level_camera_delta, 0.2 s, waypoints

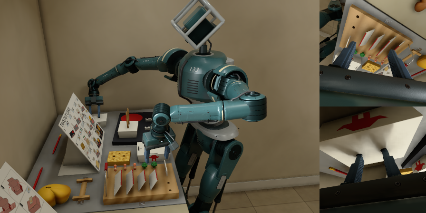R -426 777 1742, 7 81 -58, 99 0 11, 40. L -25 616 985, -11 96 26, -93 0 -38, 68. Base. Camera 836, -1 38 92, 100 2 0

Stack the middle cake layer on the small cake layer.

R500504500500500500499 L500500500 B500500500
